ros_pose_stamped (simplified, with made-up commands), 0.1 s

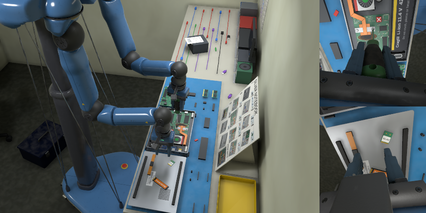R 434 -248 111, 0 0 -100, 100 -1 0, 44. L 460 -1 169, 0 -1 -100, -96 27 0, 33. Base. Camera 618 -1194 1259, -15 73 -67, 98 19 -1
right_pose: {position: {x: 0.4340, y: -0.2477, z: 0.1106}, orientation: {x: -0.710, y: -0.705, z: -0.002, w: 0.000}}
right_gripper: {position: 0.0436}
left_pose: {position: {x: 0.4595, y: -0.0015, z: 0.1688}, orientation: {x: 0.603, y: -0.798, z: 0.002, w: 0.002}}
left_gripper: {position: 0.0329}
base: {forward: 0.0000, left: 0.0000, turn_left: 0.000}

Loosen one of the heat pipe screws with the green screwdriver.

right_pose: {position: {x: 0.4342, y: -0.2478, z: 0.1105}, orientation: {x: -0.710, y: -0.705, z: -0.002, w: 0.001}}
left_pose: {position: {x: 0.4583, y: -0.0014, z: 0.1675}, orientation: {x: 0.789, y: -0.614, z: 0.002, w: 0.002}}
left_gripper: {position: 0.0240}
base: {forward: 0.0000, left: -0.0001, turn_left: 0.000}
